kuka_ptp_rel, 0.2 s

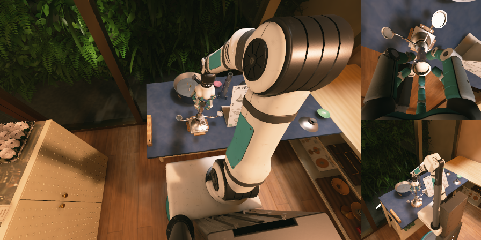R joints 3 12 122 0 47 117, 487 -18 266, -1 0 -100, -49 -87 0, 53, tips 0 -34 146, 32 -12 146, 22 27 146, -18 29 146, -32 -10 146. Torso joints 745. Base. Camera 10 177 896, 52 -8 -85, -14 -99 0

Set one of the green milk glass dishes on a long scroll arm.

PTP_REL {A1 0.00, A2 -0.06, A3 -0.01, A4 0.00, A5 0.07, A6 0.00}
GRIP(55.7)
SET_thumb({thumb_x 0.0, thumb_y -1.1, thumb_z 0.3})
SET_little({little_x -1.1, little_y -0.9, little_z 0.2})
